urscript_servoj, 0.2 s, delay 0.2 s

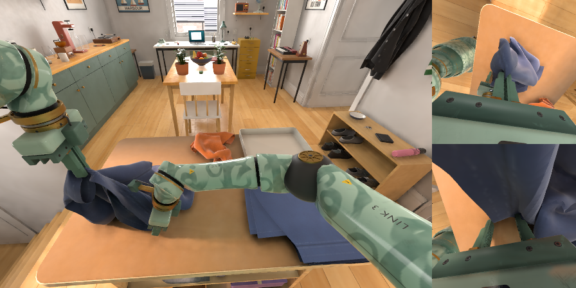R joints 86 -5 -100 77 -118 69 -24, 440 159 19, 1 34 -94, 100 -3 0, 46. L joints 98 58 -69 113 149 -138 23, 449 282 245, 1 0 -100, 100 9 1, 3. Torso joints 279. Base. Head -3 38. Camera 177 -4 526, 78 -3 -62, -4 -100 0
servoj([1.5068, -0.0833, -1.7513, 1.3420, -2.0674, 1.2030, -0.4139]) # right
rq_move(148) # right
servoj([1.7144, 1.0103, -1.2120, 1.9717, 2.5977, -2.4042, 0.4035]) # left
rq_move(247) # left
set_torso([0.279])
set_base([0.000, 0.000, 0.0000])
set_head([-0.0442, 0.6719])

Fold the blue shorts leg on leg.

servoj([1.5087, -0.0811, -1.7506, 1.3450, -2.0659, 1.2047, -0.4142]) # right
rq_move(194) # right
servoj([1.7161, 1.0103, -1.2125, 1.9718, 2.5993, -2.4052, 0.4038]) # left
rq_move(255) # left
set_base([0.000, 0.000, -0.0001])
